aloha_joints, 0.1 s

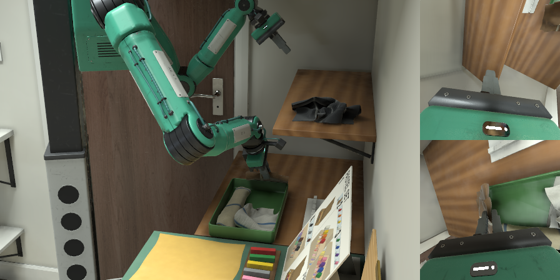R joints 27 38 -68 101 28 -51 87, 509 -119 886, 38 32 -87, -32 -84 -45, 10. L joints 28 2 -14 118 12 -102 -86, 626 119 1234, 63 -24 -74, -70 23 -68, 0. Torso joints 882. Base. Camera 113 -1744 1629, 12 93 -35, 99 -13 -1
[0.494, 0.033, -0.251, 2.064, 0.216, -1.777, -1.503, 0.00, 0.475, 0.667, -1.183, 1.767, 0.494, -0.888, 1.526, 0.09, 0.882, 0.000, 0.000, 0.000]

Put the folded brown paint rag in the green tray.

[0.494, 0.033, -0.251, 2.064, 0.216, -1.777, -1.503, 0.03, 0.448, 0.709, -1.166, 1.792, 0.487, -0.865, 1.537, 0.07, 0.882, 0.000, 0.000, 0.000]
